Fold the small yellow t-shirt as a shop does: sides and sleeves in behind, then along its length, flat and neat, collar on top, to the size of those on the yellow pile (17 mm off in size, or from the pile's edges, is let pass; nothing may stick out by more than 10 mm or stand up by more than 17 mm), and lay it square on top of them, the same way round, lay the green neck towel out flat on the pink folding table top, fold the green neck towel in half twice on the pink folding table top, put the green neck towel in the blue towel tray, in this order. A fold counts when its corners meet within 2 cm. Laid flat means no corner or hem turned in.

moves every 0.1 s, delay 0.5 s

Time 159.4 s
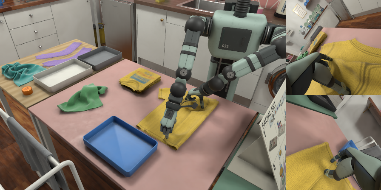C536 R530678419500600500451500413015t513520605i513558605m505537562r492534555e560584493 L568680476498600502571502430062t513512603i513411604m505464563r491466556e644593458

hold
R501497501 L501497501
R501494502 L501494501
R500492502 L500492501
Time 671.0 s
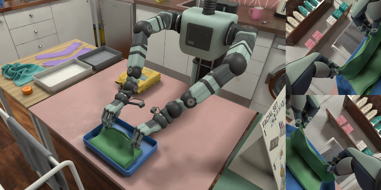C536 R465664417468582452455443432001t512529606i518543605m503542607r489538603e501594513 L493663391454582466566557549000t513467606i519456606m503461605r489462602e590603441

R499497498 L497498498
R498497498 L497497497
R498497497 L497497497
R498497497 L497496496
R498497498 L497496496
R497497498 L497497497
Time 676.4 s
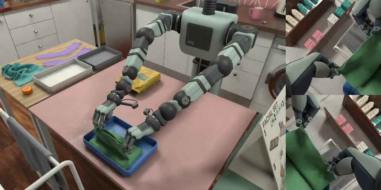C536 R458658409468582452455443432001t512529606i518543605m503542607r489538603e504602511 L486657382454582466566557549000t513467606i519456606m503461605r489462602e580609448

R503503505 L503503504
R503503505 L503502504
R502502505 L504502505
R503502504 L504501505
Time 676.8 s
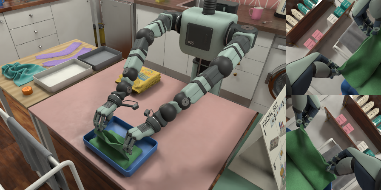C536 R458660409468582452455443432001t512529606i518543605m503542607r489538603e504603511 L486659382454582466566557549000t513467606i519456606m503461605r489462602e581610447

R503501503 L503500504
R502500503 L502500503
hold
hold
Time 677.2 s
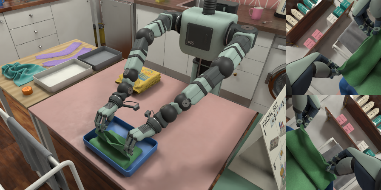C536 R459662411468582452455443432001t512529606i518543605m503542607r489538603e504603511 L487661383454582466566557549000t513467606i519456606m503461605r489462602e582609446

hold
R502498503 L503498503
R503499505 L504499505
R504499506 L505499505
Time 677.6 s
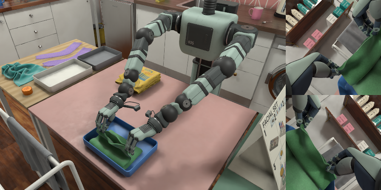C536 R460663411468582452455443432001t512529606i518543605m503542607r489538603e504602511 L487662384454582466566557549000t513467606i519456606m503461605r489462602e583609446

R504500506 L505500506
R504500506 L505500506
R505500506 L505500506
R505500506 L505500506
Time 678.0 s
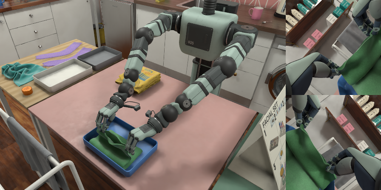C536 R460663412468582452455443432001t512529606i518543605m503542607r489538603e503601511 L488662385454582466566557549000t513467606i519456606m503461605r489462602e584608445

R505501506 L505501506
R505502506 L505502506
R504502506 L504502506
R504502506 L504502506
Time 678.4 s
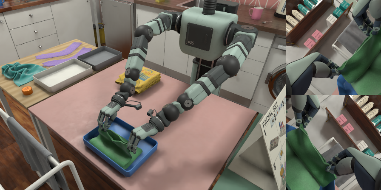C536 R462663414468582452455443432001t512529606i518543605m503542607r489538603e503599512 L489662386454582466566557549000t513467606i519456606m503461605r489462602e585607444

R504503506 L505503506
R504504506 L505503506
R505505506 L504504505
R504504505 L503504505
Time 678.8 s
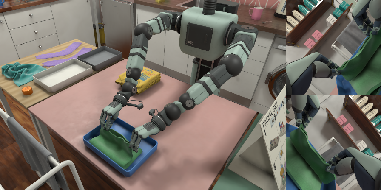C536 R464665416468582452455443432001t512529606i518543605m503542607r489538603e502597512 L491663389454582466566557549000t513467606i519456606m503461605r489462602e588605442

R503504505 L504504505
R503505505 L504504505
R503504504 L503504505
R503503504 L503504504
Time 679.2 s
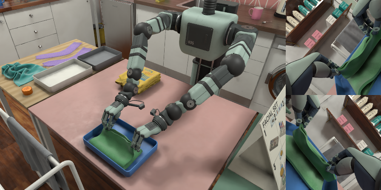C536 R465667418468582452455443432001t512529606i518543605m503542607r489538603e502596513 L493665391454582466566557549000t513467606i519456606m503461605r489462602e589605441

R503503504 L503503504
R502503504 L503503504
R502503503 L502503504
R501502503 L502502503e500507500
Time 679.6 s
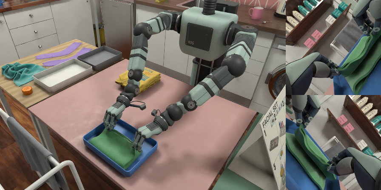C536 R466669419468582452455443432001t512529606i518543605m503542607r489538603e502597513 L494667392454582466566557549000t513467606i519456606m503461605r489462602e590605441

R501501502 L502501503
R501501502 L502501502
hold
hold
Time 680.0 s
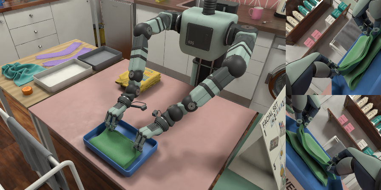C536 R467670420468582452455443432001t512529606i518543605m503542607r489538603e501597513 L495669393454582466566557549000t513467606i519456606m503461605r489462602e590605441

hold
hold
hold
L499499500
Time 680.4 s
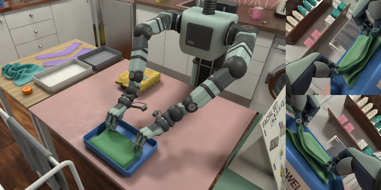C536 R467671421468582452455443432001t512529606i518543605m503542607r489539603e501598513 L495670394454582466566557549000t513467606i519456606m503461605r489462602e591606440

hold
R500499501
hold
R501499501
Ri499494498m501493497 Li498510496
R501500502t501515495 L502499502t501485495
R502502503t501514496i499495498 L503501503t501486496i498509497m500500499
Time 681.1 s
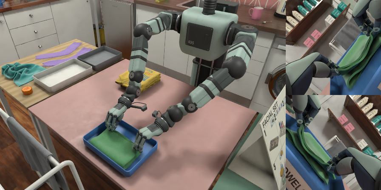C536 R467671421468582452455443432001t512529606i518543605m503542607r489538603e501598513 L495670393454582466566557549000t513467606i519456606m503461605r489462602e591607441

R502503504t501513496m501494497 L503502504t501488497i499509497
R502502504i499496498 L503502504t501489497
R502502504t501512497i499496499 L503501504m500501500
R502503505 L503501504
R503504505t501511497 L503502504
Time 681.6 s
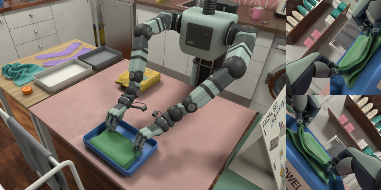C536 R468672421468582452455443432001t512529606i518543606m503542607r489539603e502598513 L495671394454582466566557549000t512466606i518454607m503461605r489462602e591607440

R503504505 L503502504
R502503504 L502502504
R501502504 L502501504
R501501503t501510497i500498499m500497498r500502500 Lt500492498i499506498m500499500r500498500
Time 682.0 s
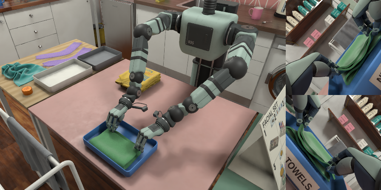C536 R468673422468582452455443432002t512529606i518544606m503542607r489538603e501598513 L496672395454582466566557549000t513467606i519455606m503461604r489462602e592607440

R501500501501500499500t501508498i500499499m500499498r500503500 Lt500493498
R501499501502500499500t500504498i500504499m500504498r500505499 L501498501501500499500t500499498i499501499m500495500r500493500
R500498501502500499500t501507499i500501500m501500499r500504500 L501498502t500495499i499504499m500499501r500498500
R500497500503500498500t501505498i500504499m501503499r500506500 L500498502501499498500t501497498i499501499m500496501r500496500
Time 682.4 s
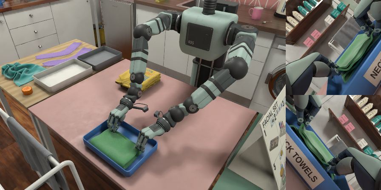C536 R469675423468582452455443432002t512529606i517543606m503542607r489539603e501599513 L497673396454582466566557549000t513467606i519455606m503461605r489462602e592607440

R500497500503500497500t501505499m501501499 L500498502502499497500t501494497i499501498m500499500r500499500
R500497500504500497500t500501498i500506498m500505498r500506500 L500497502502499497500t502498497i499496499m500496500r500495500
R499497500504500497500t500502499i501502499m500501499r500502500 L500498502502498497500t502493497i500501498m501500500r501500500
R500497500504500497500t500498498i501505499m500504499r500504500 L499498502502499497500t502497497i500499497m500497500r500497500
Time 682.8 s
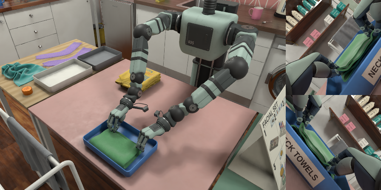C536 R469675424469583454454444431003t512529605i517544606m503545606r489542602e501598513 L497673397455583467567556549000t512469606i518456606m503458605r489458602e592607440

R500498501505500497500t500496500i500502501m500503500r500503500 L500498502503499496500t502500498i500499497m500497500r500497500
R500499501505500497500t500492500i500505501m500506500r500506500 L500499502503499496500t502505498i500495497m500493500r500493500
R500500500505500497500t500494501i499502501m500503501r500504500 L500499502503499496500i500496499m500496500r500496500
R500500500505500496500t500493501i500505501m500505501r500506500 L500501502504499495500t501508500i500493500m500494500r500494500
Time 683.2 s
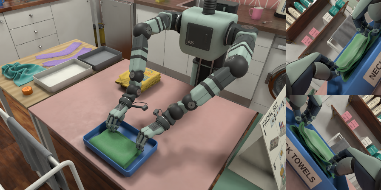C536 R469675423473587459452451427005t513532604i518550604m504550605r489548602e501597513 L497673397459586469568551553000t512467604i517453605m503455605r489455602e592605440

R501502501506500496500t500497500i500502500m500501500r500503500 L500501502505499494500t500507502i500495502m500494500r500494500
R500502501506500496500t500495500i500504500m500504500r500505500 L500501503505499494500t499509502i500493502m500492500r500492500
R500502501506500496500i500503500 L500501502504498494500t499506502i500496502
R500501501505500496500 L501502502504499494500
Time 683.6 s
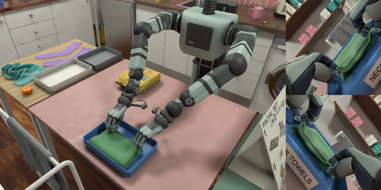C536 R469675423477591466450459424015t513526604i518554605m504554605r489553602e501596513 L497673398465589472570545556007t513469602i518449602m503450605r490450602e590603441

R501501501505500497500 L501501502504499495500
hold
L501499501501500499500
L501499501
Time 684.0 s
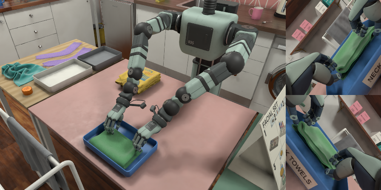C536 R469676423483595474448469421024t513521604i518558605m504558605r489558602e502596512 L497674398474594478572534560023t513478604i518442604m503443605r489442602e587602442

hold
Rt500499500i500501499m500501500r500501500 Lt500501500i500499500m500499500r500499500
R501498502 L501498501
R501497502t500498500i500502500m499502500 L501496502t500502500i500498500m500498500r500498500
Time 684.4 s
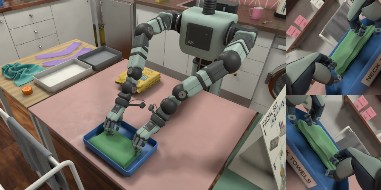C536 R469677423486597479447474419026t513520604i518559606m504559605r489559602e503597512 L497674398478596482573529562026t513480604i518441605m503442605r489441602e586602443

R501495502m499502500r500501500 L502494502
R502494503t500498500i500502500m499503500r500502500 L502493502t500502500i500498500m500498500r500498500
R502492503i500501500m500502500 L502493502t500502500
R501491503t500498500i500502500r500502500 L502492503t500502500i500498500m500498500r500498500
R501489503t500498500m501501500r500502500 L503491503t500503500i500498500m500498500r500498500
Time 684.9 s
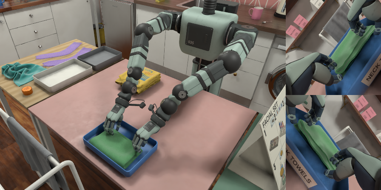C536 R469676423486597479447474419027t512519604i518559605m504559605r489560602e503597512 L497674398478596482573528562027t513480604i518441605m503441605r489441602e586602443

R502489503499500500500t500498500i500502500m501501500r500502500 L502490503t500502500
R502488502499499501500t500497500i500503500m500503500r500503500 L502489503499501501500t500503500i500497500m500497500r500497500
R501487502498499501500i500502500m500502500r500501500 L502489503i500498500m500498500r500498500
R501486502498499501500t500496500i500503500m500503500r500503500e495494505 L503489502499501501500t500504500i500497500m500496500r500496500e505498498
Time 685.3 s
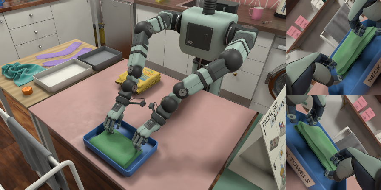C536 R470674424486597479447474419032t512518604i518561605m503562605r489562602e502593512 L498672399478596482573528562031t512482604i518439605m503439605r489438602e587599443

R501487502498498501500t500498500i500501500m500501500r500501500 L502489503499502501500t500502500i500499500m500499500r500499500e505499497
R500488502498498501500t500497500i500503500m500503500r500504500 L502490502t500503500i500497500m500497500r500497500
R500489502498499501500 L502491502
R501493502 L501495502500501500500
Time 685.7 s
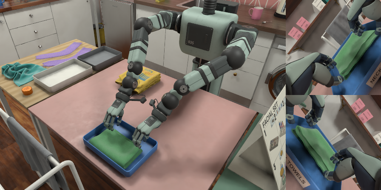C536 R470670424485596478447473419035t512516604i518564605m504563605r489564602e502590513 L498668400478596482574529561035t512485604i518437605m503437605r489436602e588596442

L501498502
hold
hold
hold
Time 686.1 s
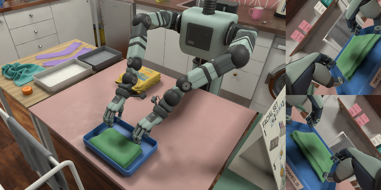C536 R470664425484595474450470419042t512512604i518567605m503567605r489567602e500585516 L499663400476595481574531559042t512488604i518434605m503433605r489433602e591593441

hold
R493499506500499500500
R485499511501498500500
R480499514501497499500
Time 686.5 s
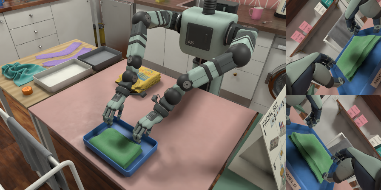C536 R470663425484595474450469419044t512511604i518568605m503568605r489569602e500585516 L499662400476595481575530559044t512489604i518432605m503432605r489432602e591593441

R478500515500497499500
R476500517500497500500
R475499517501496500500
R475498516501496499500
R476499515501496499500
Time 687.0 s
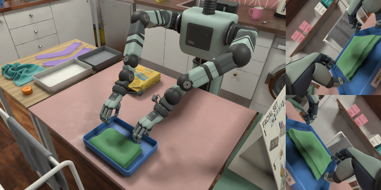C536 R464663428485595474452470417044t512511604i518568605m503568605r489569602e496584519 L499662400476595481575531559044t512489604i518432605m503432605r489432602e591593441

R477501515501496499500
R477502514501497499500
R478504513501497500500
R480507512501496500500
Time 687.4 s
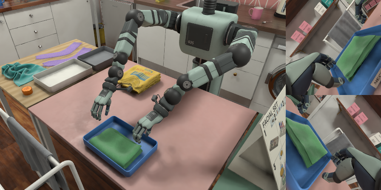C536 R455663434487596474456471415044t512511604i518568605m503568605r489569602e492584523 L499662401476595481575530559044t512489604i518432605m503432605r489432602e591593441

R482510512501497500500
R483511511501497500500
R485511509501497500500
R488511508500498499500
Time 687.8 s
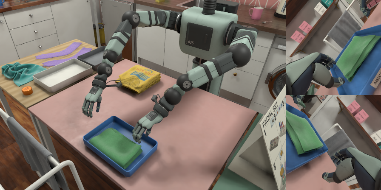C536 R443664441489596476461473412044t512511604i518568605m503568605r489569602e486588529 L499662401476595481575530559044t512489604i518432605m503432605r489432602e591593441

R490510506500498499500
R492509505
R497505504
hold
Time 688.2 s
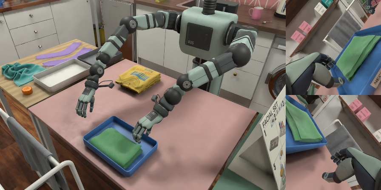C536 R435669445491597477466475409044t512511604i518568605m503568605r489569602e483596530 L499662401476595481575530559044t512489604i518432605m503432605r489432602e591593441

R502498501
hold
hold
hold
